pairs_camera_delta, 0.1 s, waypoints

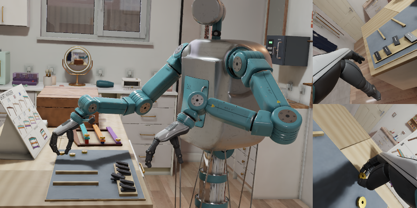R -388 197 1781, -6 99 16, -94 0 -33, 17, tips 15 32 124, 24 64 125, 6 64 125. L 28 190 1420, -5 99 15, 91 -2 41, 96, tips 15 12 123, 21 -106 124, 4 -106 125. Base. Camera 530, 5 -99 -15

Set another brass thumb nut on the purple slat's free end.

R: position x=+1 y=-20 z=-3 rotation rx=+0.1 ry=-0.7 rz=+0.2 grip=-14 thumb thumb_x=+0 thumb_y=+10 thumb_z=-3 index index_x=-1 index_y=-6 index_z=-1 middle middle_x=+0 middle_y=-5 middle_z=-2 | L: position x=-1 y=-1 z=+0 | base forward=+0 left=+0 turn_left=+0.0
